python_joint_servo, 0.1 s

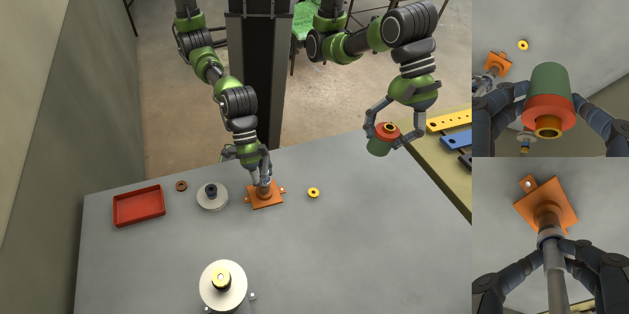R joints -32 5 95 -9 -59 -136, 498 79 112, -3 35 -94, -100 4 4, 11, tips 0 -14 143, 12 16 145, -12 13 146. L joints 22 -3 134 -6 -86 -141, 474 349 282, 31 -21 -93, 56 83 0, 40, tips 0 29 145, 12 -29 146, -12 -28 146. Torso joints 779. Base. Camera 951 104 776, -61 -14 -78, -15 99 -6
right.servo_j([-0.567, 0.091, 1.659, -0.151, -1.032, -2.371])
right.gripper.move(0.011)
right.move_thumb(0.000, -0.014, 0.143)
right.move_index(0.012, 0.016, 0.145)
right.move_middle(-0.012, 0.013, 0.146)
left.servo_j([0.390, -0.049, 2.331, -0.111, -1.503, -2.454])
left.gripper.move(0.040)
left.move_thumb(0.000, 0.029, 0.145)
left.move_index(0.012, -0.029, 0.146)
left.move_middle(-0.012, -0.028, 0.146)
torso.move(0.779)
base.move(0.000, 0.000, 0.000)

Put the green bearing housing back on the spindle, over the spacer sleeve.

right.servo_j([-0.563, 0.085, 1.664, -0.147, -1.028, -2.375])
right.gripper.move(0.013)
right.move_thumb(0.000, -0.015, 0.143)
right.move_index(0.012, 0.018, 0.145)
right.move_middle(-0.012, 0.015, 0.146)
left.servo_j([0.297, -0.066, 2.353, -0.130, -1.511, -2.434])
left.gripper.move(0.025)
left.move_thumb(0.000, -0.006, 0.130)
left.move_index(0.012, 0.002, 0.133)
left.move_middle(-0.012, 0.000, 0.136)
